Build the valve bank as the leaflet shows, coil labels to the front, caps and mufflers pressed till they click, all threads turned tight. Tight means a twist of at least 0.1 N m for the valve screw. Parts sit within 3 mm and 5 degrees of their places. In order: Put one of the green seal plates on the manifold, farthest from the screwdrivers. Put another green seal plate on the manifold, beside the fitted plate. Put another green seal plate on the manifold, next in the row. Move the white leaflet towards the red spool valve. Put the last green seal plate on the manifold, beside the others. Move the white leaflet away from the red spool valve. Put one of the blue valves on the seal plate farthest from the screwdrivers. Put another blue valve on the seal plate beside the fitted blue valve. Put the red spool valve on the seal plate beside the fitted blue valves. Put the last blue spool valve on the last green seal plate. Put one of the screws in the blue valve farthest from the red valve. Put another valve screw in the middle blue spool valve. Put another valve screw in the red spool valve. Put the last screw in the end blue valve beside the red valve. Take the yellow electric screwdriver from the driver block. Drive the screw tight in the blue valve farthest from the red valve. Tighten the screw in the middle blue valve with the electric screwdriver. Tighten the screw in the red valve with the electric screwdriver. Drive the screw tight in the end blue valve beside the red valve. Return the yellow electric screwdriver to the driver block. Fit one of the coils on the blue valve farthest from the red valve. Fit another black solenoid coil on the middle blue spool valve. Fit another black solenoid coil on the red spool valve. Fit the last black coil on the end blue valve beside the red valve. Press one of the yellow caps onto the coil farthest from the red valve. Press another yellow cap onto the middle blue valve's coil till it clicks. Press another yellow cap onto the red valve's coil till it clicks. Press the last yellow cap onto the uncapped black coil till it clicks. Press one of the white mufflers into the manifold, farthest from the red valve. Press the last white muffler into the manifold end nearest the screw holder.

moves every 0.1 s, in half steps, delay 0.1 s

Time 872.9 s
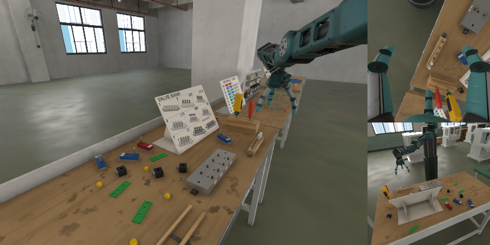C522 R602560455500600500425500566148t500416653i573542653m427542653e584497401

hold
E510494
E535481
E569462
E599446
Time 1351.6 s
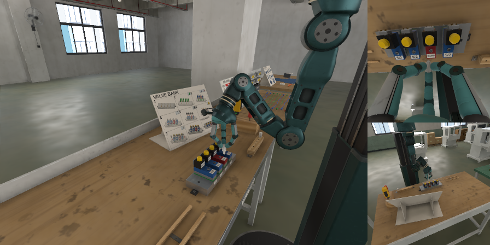C522 R538586414508599491592496539010t500486652i511507652m488507652e595572408

R418514414496444498500
R421530424502430506500
R429542438508418517500
R452542461506432521500
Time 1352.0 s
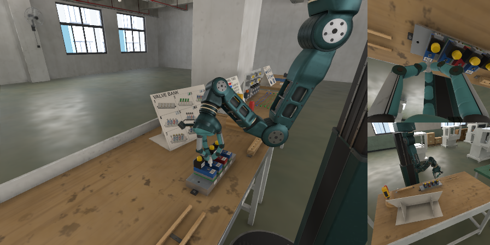C522 R521590396513599495567496574010t500486652i511507652m488507652e579569408

R474536480502452522500
R491528495498474514500
R497520500t500506497i492496496m509494495
R498512501t500505498i494497497m507495496
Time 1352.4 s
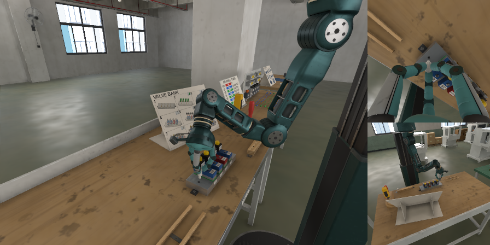C522 R514597391501600500535499594010t500486652i511507652m488507652e578569406

Rm507495496
Rm507495496
Rm507495496
hold
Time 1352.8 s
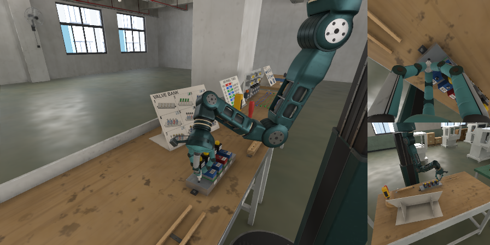C522 R513599391500600500534500594011t500486652i511507652m488507652e579569406

hold
Rm507495496
Rm507495496
Rm507494496
Rm507494496
Rm507494496
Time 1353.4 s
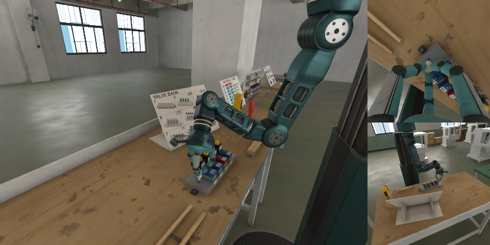C522 R514599391500600500534500594011t500486652i511507652m488507652e579569406

R498502501500500503500m507494496
R497506502499500506500m507494496
Rm507494496
Rm507494496
Rm507494496
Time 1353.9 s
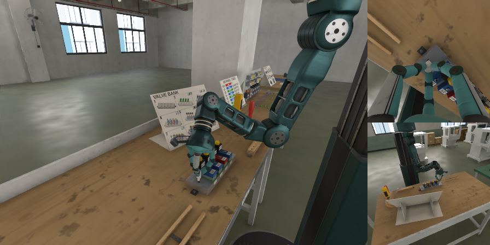C522 R513600391498600500534501594011t500486652i511507652m488507652e580570406

Rm507494496
Rm507494496
Rm507494496
Rm507494496
Rm507494496
Rm507494496
R500502500m507494496
R500504500497500500500m507494496
R500506500m507494496
R500510500500500500500m507494496
R500512500m507494496
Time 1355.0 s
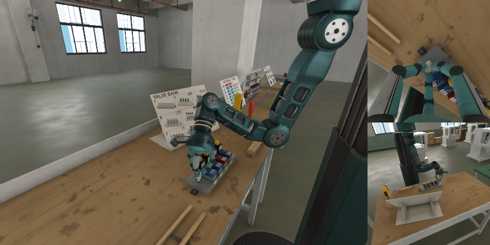C522 R513601391498600498535502594011t500486652i511507652m488507652e581570406

R500510500m507494496
R500510500m507494496
R500510500m507494496
R500506500m507494496
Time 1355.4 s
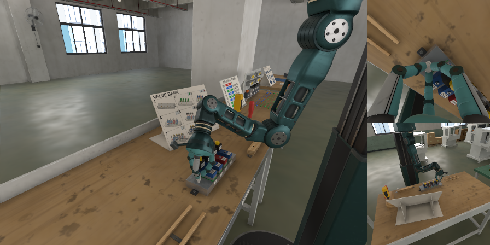C522 R513603391498600499534502594011t500486652i511507652m488507652e582570406

R500502500m507494496
Rm507494496
Rm507494496
Rm507494496
Rm507494496
Rt500507496i492496496m509493495
R500504500t499512494i486492492m515489491
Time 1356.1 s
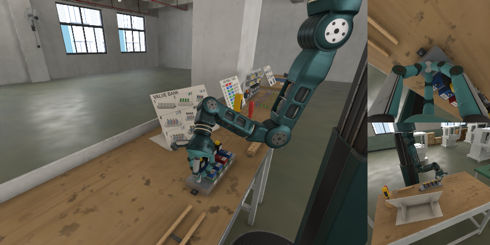C522 R513604391498600499534502594011t500486652i511507652m488507652e582570406

R500508500t499516491i482490488m519487487
R500508500i482490488m519486487
R500508500m519486487
R500512500t499517491i480489487m522485485
